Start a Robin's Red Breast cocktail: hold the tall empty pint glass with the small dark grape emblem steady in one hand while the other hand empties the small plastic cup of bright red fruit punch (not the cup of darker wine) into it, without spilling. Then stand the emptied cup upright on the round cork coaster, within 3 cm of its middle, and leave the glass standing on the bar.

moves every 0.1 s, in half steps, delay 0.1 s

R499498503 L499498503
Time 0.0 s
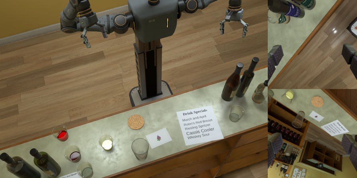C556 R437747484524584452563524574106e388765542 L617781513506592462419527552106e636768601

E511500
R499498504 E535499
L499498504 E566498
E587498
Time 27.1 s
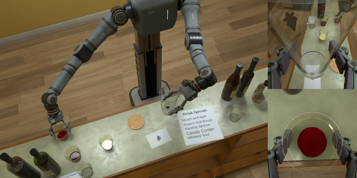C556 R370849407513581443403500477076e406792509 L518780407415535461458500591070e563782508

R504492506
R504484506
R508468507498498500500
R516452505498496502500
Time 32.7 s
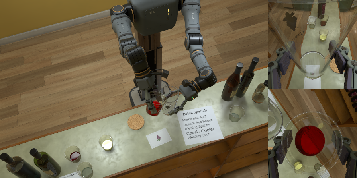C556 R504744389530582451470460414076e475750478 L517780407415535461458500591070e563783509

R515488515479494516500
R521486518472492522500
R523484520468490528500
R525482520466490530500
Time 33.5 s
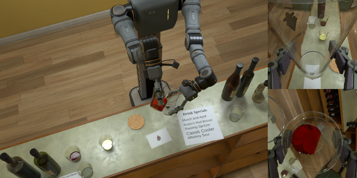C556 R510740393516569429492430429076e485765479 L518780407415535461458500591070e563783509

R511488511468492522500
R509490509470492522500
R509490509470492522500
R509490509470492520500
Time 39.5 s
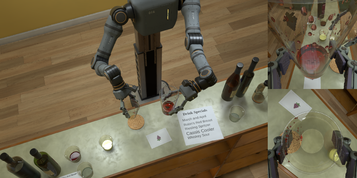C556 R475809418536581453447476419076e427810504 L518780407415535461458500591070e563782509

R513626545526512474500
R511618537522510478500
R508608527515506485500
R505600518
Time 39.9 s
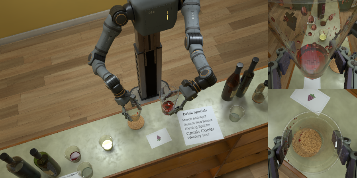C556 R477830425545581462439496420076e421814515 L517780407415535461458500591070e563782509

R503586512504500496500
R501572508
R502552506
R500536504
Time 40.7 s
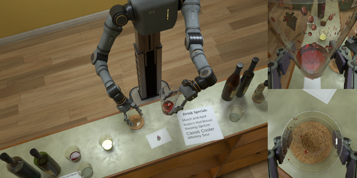C556 R477848426547581464439500421076e423820522 L518780407415535461458500591070e563782509

hold
hold
R502498504500502500530
hold
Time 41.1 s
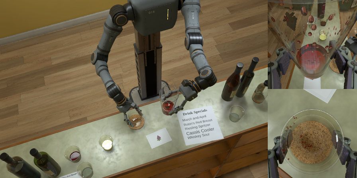C556 R477849426547581464439500421076e424821522 L517780407415535461458500591070e563782508

hold
hold
hold
hold
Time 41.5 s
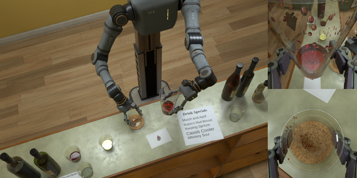C556 R477849426546581464438500421077e424821522 L517780407415535461458500591070e563782508

hold
hold
hold
hold
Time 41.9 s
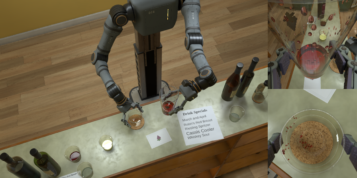C556 R477849426546581464438500421106e424821522 L517780407415535461458500591070e563782509

R500496504
R498490506
R495482508
R487466515
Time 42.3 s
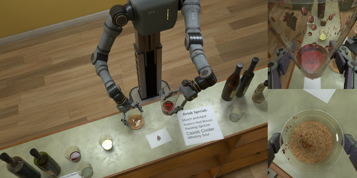C556 R477848426546581464438500421106e423821522 L517780407415535461458500591070e563782509

R478446522
R474422526498498498500
R480402525498496496500
R497386512496490494500
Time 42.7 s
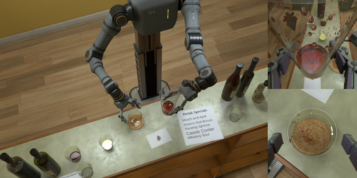C556 R473840429547581464439500421106e416815522 L518780407415535461458500591070e563782508

R518376497497486492500
R540370481495482490500
R552368472495482490500
R561368468493480487500
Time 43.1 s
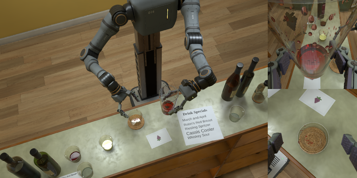C556 R476820428553578466445501417106e411807517 L517780407415536461458500591070e563782509

R563366469493480487500
R560366470493480487500
R560364472493482487500
R558364474493482487500
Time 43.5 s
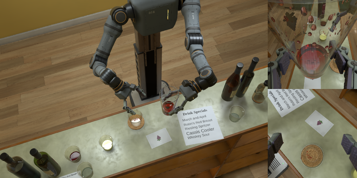C556 R486798422562572470455502411106e425807502 L518780407415535461458500591070e563782509

R558362474493482487500
R556362476495484490500
R556362476495484490500
R556364478495484490500
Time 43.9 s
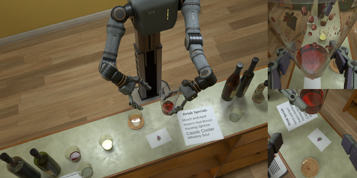C556 R494776417570567475464502407106e441799488 L517780407415535461458500591070e563783509

R556370480493484489500
R558394480493486489500
R561424483495490492500
R565470483496494494500
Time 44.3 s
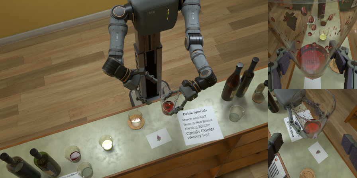C556 R504757412575562480473501404106e454783479 L518780407415535461458500591070e563783509

R569508485
R567536485
R563546489
R553542492498500500500
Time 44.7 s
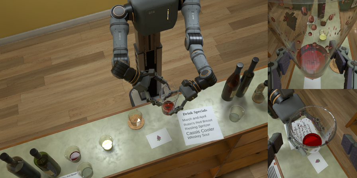C556 R515758409577561481475501403106e462780477 L518780407415535461458500591070e563783509

R542532495
R528520500
R518512501
hold
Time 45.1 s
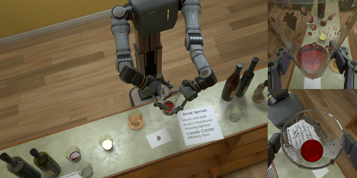C556 R521763407577561481476500403106e467783478 L518780407415535461458500591070e563783509

hold
hold
hold
R502498506500500500464
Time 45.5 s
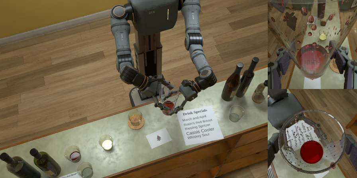C556 R522764407577561481476500403106e467784479 L517780407415535461458500591070e563783509

hold
hold
R502496506
hold
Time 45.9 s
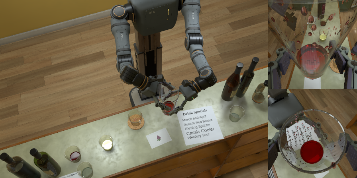C556 R522764407577561481476500403094e467784479 L517780407415535461458500591070e563783509

hold
hold
hold
hold
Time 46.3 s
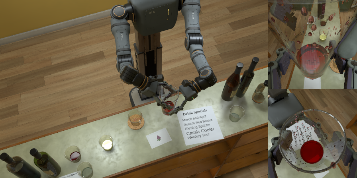C556 R522764407577561481476500403081e467784479 L517780407415535461458500591070e563783509

hold
hold
hold
R504496506
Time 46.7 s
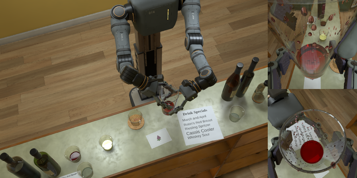C556 R522764407577561481476500403081e467784479 L517780407415535461458500591070e563783509

hold
hold
L501496508500500500536
hold
